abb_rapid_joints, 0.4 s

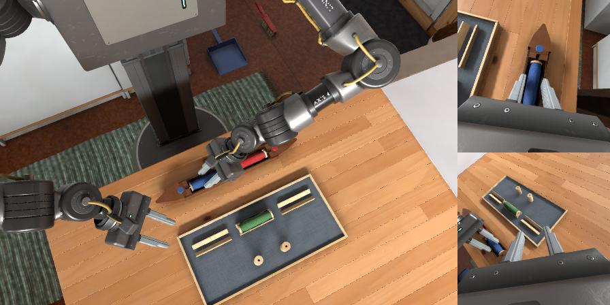R joints 66 49 -77 121 -46 -24 -89, 523 -142 177, 43 56 -71, 80 -60 0, 40. L joints 69 26 -108 112 -31 -19 -110, 395 -1 41, 2 -61 -79, -100 -3 0, 32. Torso joints 839. Base. Camera 685 -61 935, -35 15 -93, 40 92 0
T_ROB_R: MoveAbsJ [65.9,48.9,-76.8,121.0,-46.1,-23.8,-89.3], vmax, fine, tool0;
T_ROB_R: g_MoveTo 39.8;
T_ROB_L: MoveAbsJ [69.3,25.6,-108.1,111.6,-30.9,-19.3,-110.3], vmax, fine, tool0;
T_ROB_L: g_MoveTo 32.1;
Set_torso [839.1];
Set_base [0.0,0.0,0.0];

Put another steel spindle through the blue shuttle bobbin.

T_ROB_R: MoveAbsJ [65.9,48.9,-76.8,121.0,-46.2,-23.9,-89.3], vmax, fine, tool0;
T_ROB_L: MoveAbsJ [75.5,28.9,-105.8,119.3,-36.2,-18.2,-102.9], vmax, fine, tool0;
T_ROB_L: g_MoveTo 70.2;
Set_base [0.2,0.0,0.0];
